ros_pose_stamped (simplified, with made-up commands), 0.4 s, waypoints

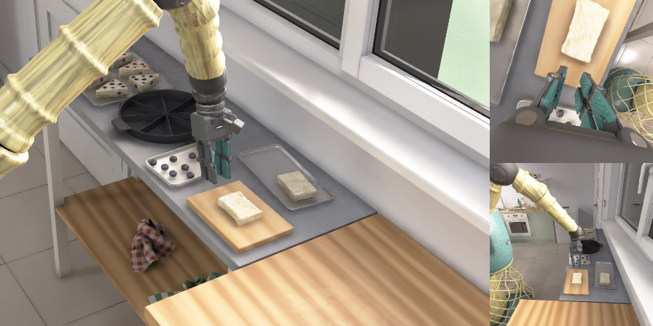R 715 -223 77, -2 -18 -98, -99 14 0, 26. Base. Camera -396 -1335 1105, 62 57 -54, 70 -71 5
pose: {position: {x: 0.7147, y: -0.2228, z: 0.0769}, orientation: {x: 0.653, y: -0.752, z: 0.061, w: 0.069}}
gripper: {position: 0.0258}
base: {forward: 0.0000, left: 0.0000, turn_left: 0.000}

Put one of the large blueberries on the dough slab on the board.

pose: {position: {x: 0.7267, y: -0.1370, z: 0.0617}, orientation: {x: 0.666, y: -0.724, z: 0.121, w: 0.131}}
base: {forward: 0.0000, left: 0.0000, turn_left: -0.001}
